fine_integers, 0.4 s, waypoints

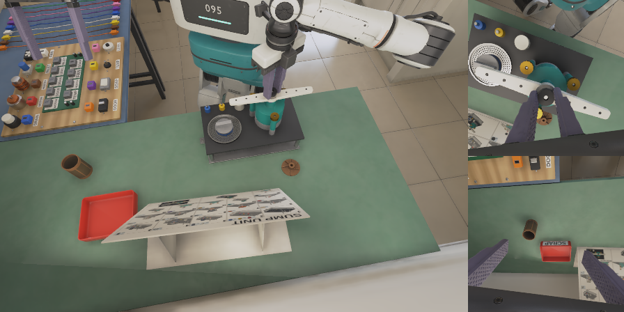R 418 -320 1124, 46 14 -88, -30 95 0, 128. L 262 216 1014, 0 0 -100, -85 52 0, 27. Base. Camera 747 300 1572, -41 -18 -90, -35 94 -3
41807,-32050,112415,-3987,26145,991,12800,26246,21583,101377,15305,-27414,25,2664,0,0,0

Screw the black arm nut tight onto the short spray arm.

41797,-32044,112425,-3987,26145,995,12800,26251,21581,101388,9678,-29866,20,1462,-1,6,0
